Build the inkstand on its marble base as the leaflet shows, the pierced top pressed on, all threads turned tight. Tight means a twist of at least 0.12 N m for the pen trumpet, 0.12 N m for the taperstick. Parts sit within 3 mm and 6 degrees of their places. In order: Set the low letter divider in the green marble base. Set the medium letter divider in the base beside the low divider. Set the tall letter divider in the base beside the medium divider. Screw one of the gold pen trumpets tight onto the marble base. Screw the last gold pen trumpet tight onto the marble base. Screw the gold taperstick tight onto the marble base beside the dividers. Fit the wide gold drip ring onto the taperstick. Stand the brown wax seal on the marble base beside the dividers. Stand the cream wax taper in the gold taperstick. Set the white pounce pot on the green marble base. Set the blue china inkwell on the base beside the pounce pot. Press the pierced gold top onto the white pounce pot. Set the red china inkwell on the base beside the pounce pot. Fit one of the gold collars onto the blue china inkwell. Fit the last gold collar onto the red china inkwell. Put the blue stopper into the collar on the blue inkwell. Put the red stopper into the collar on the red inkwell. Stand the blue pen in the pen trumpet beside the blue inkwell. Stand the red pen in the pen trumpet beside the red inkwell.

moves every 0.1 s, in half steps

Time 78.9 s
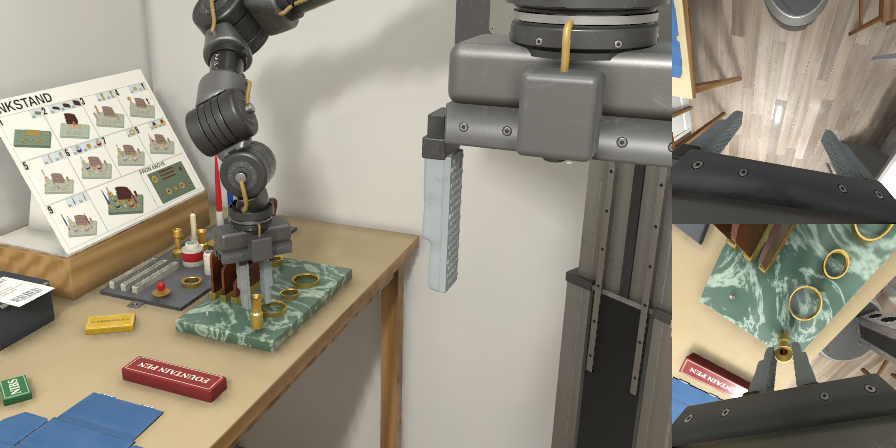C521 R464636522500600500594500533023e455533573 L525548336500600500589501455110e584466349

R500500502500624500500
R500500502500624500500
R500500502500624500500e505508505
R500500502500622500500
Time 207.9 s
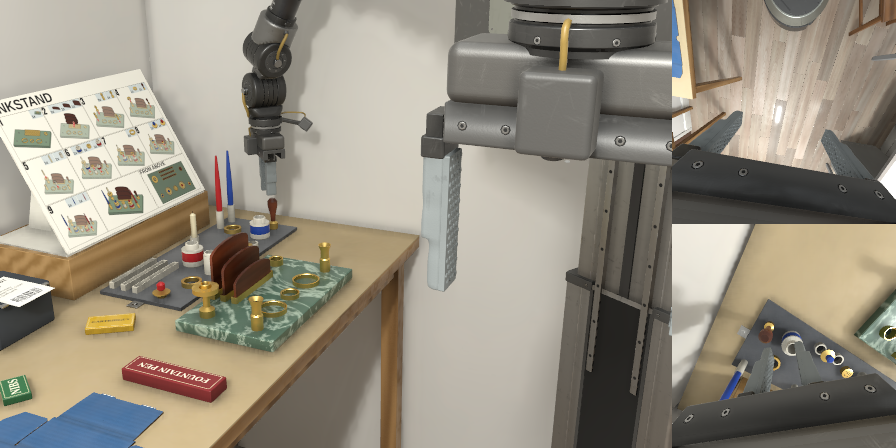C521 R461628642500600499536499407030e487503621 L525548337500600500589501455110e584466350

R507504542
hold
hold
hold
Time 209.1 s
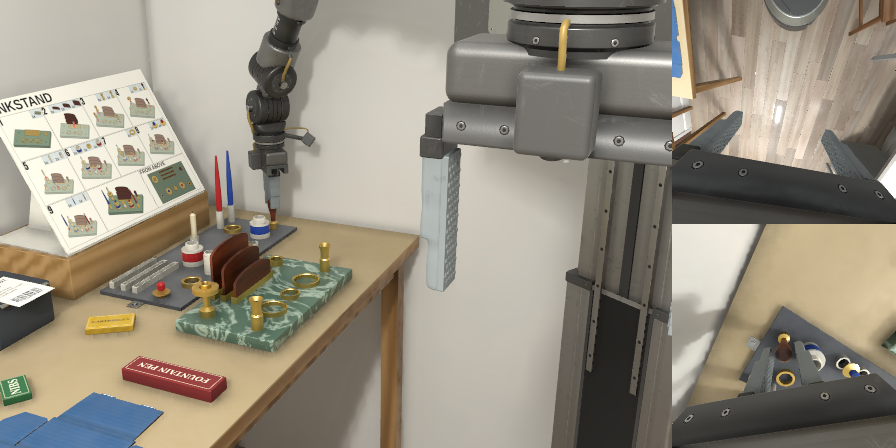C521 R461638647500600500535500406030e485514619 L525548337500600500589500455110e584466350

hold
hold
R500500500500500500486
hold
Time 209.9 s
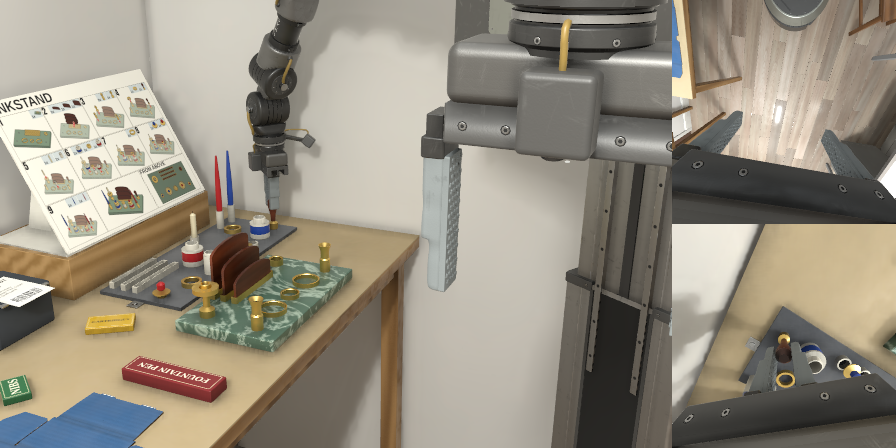C521 R461638647500600500535500406021e485515619 L525548337500600500589501455110e584466350

R501462492
R502438478
R504430452
R507436424
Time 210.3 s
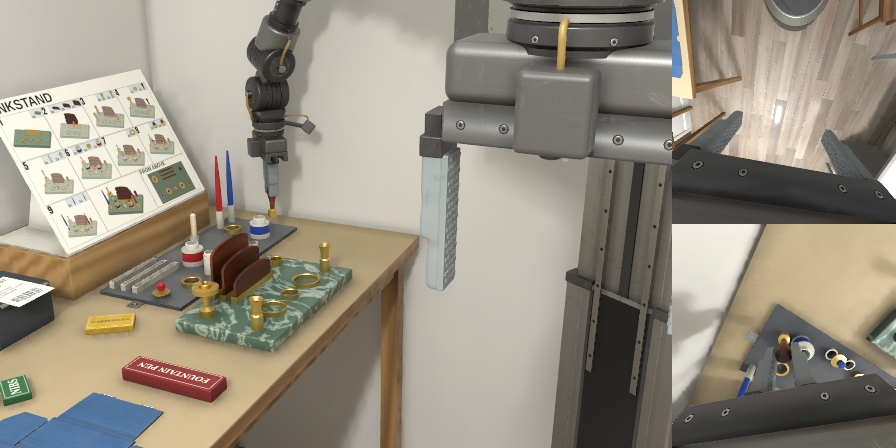C521 R461628643500600501535501406021e487503621 L525548337500600500589500455110e584466350

R511458400e517444509
R511480390e513470506
R510496384
R510504384
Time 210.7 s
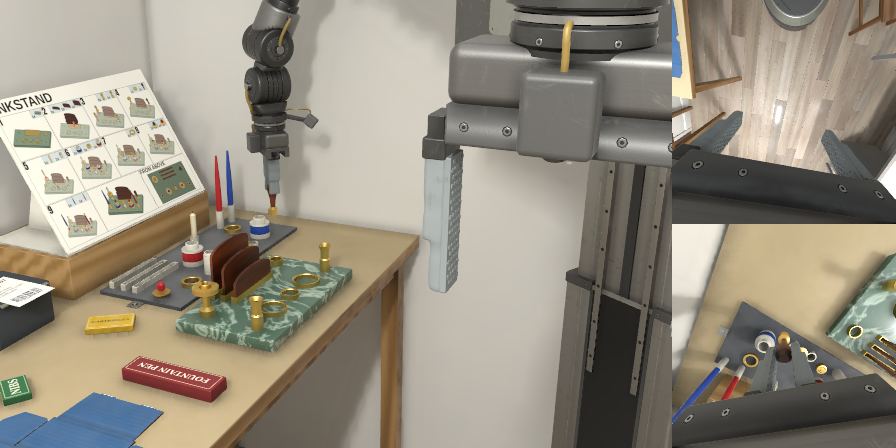C521 R464623622500600501535501406021e489495622 L525548336500600500589501455110e584466350

R510506384
R510508382
R510508386
R511512392
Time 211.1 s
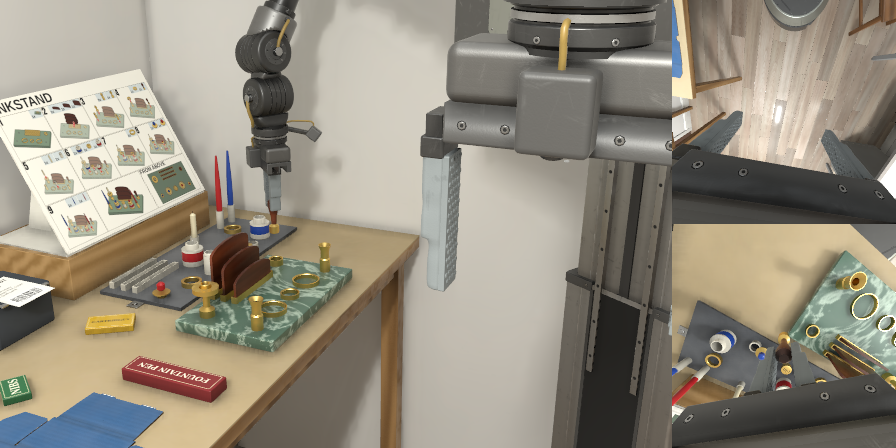C521 R466624600500600500535500406021e486500621 L525548337500600500589500455110e584466350

R507520416
R505528448
R502526478
R503516494
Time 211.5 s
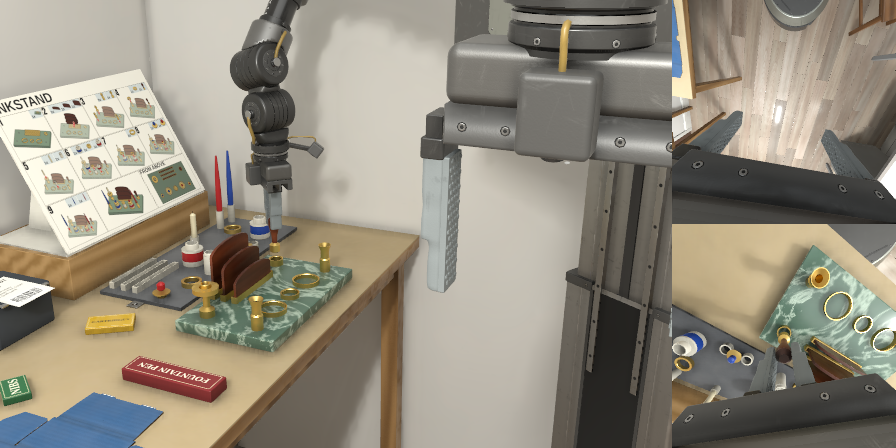C521 R467629588500600500535500406021e483507619 L525548336500600500589500455110e584466350

hold
hold
hold
R500506502
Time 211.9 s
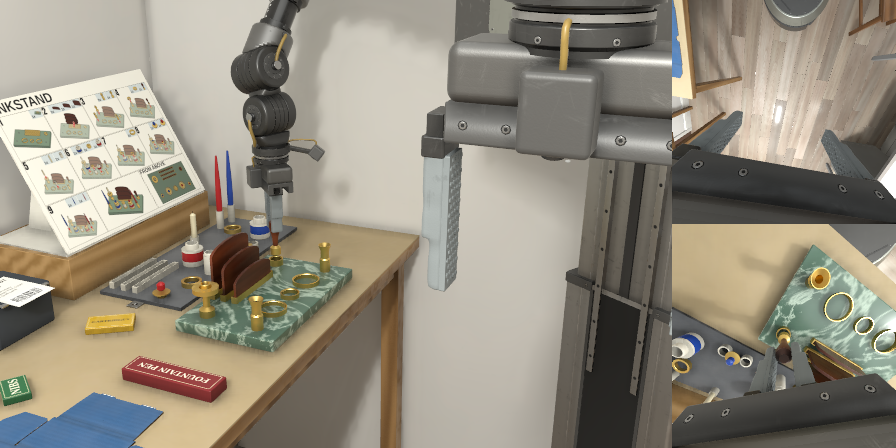C521 R467629588500600500535500406021e483508619 L525548337500600500589501455110e584466350

R500514502
R500520502
R500520500
R500518500
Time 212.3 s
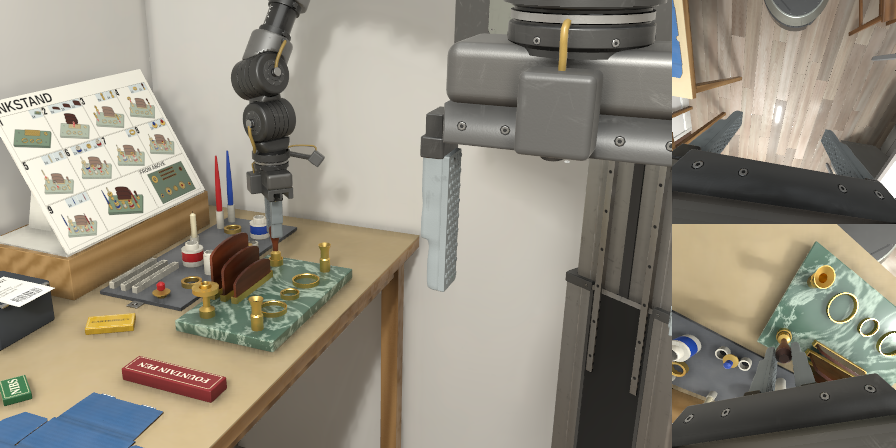C521 R467633588500600500535500406021e482510618 L525548337500600500589500455110e584466350

R500514500
R500508498
hold
hold
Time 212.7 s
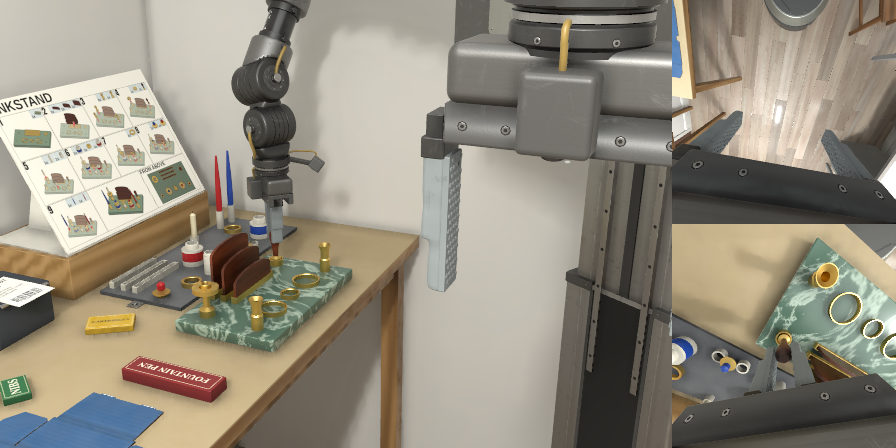C521 R467635588500600500535500406021e482512617 L525548337500600500589501455110e584466350

hold
R500500500500500500510
hold
hold
hold
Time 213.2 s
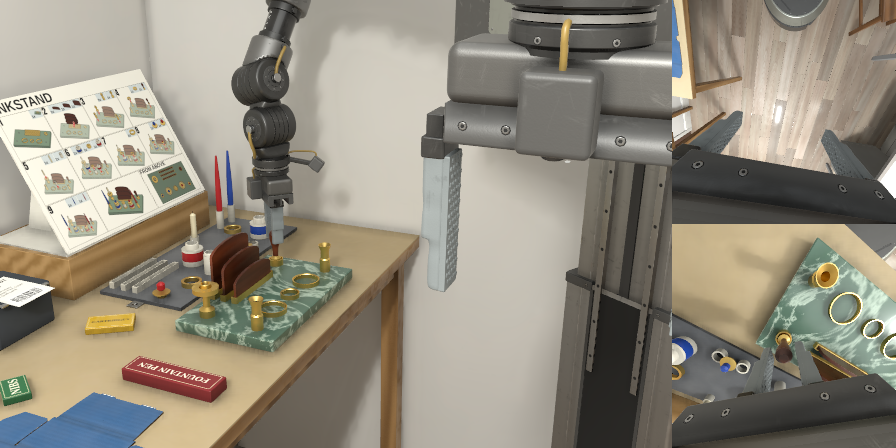C521 R467635588500600500535500406031e482512617 L525548337500600500589501455110e584466350

R500490502
R500474502
R485454514500504500500
R464442532500512500500
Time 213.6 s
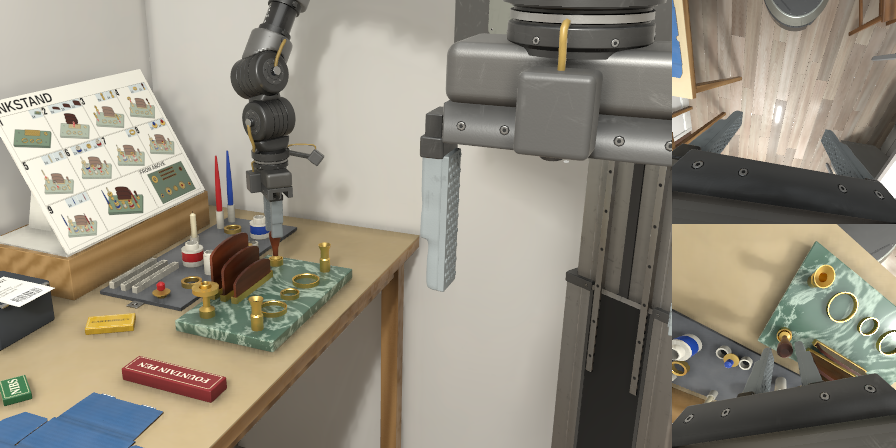C521 R466631589500600500534500406031e483509618 L525548337500600500589500455110e584466350

R438448554500518500489
R419474569500522500500
R409498578500524500500
R405512579500524500500
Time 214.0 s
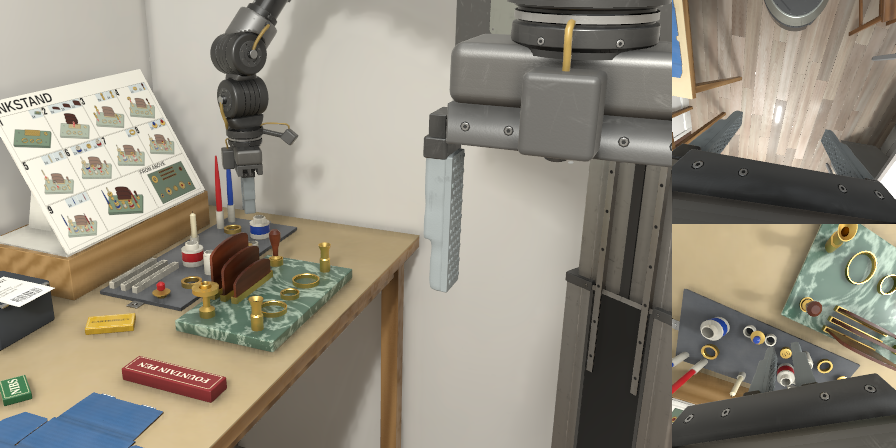C521 R452624601500600500521500402020e484505619 L525548336500600500589501455110e584466350

R407514581500524500500
R407516579500524500500
R409516578500524500500
R414516572502522502500
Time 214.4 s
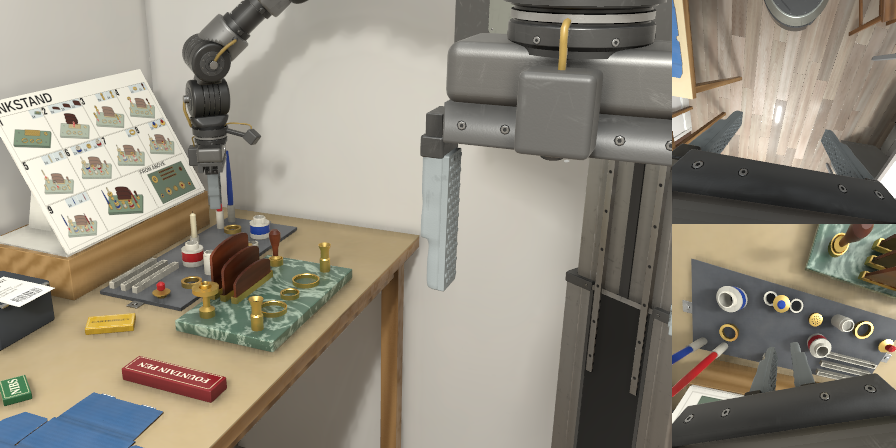C521 R434627616501600499505499400020e479515614 L525548337500600500589501455110e584466350

R428514563502516500500e452566439
R445512547502510500500
R458504529
R481502515
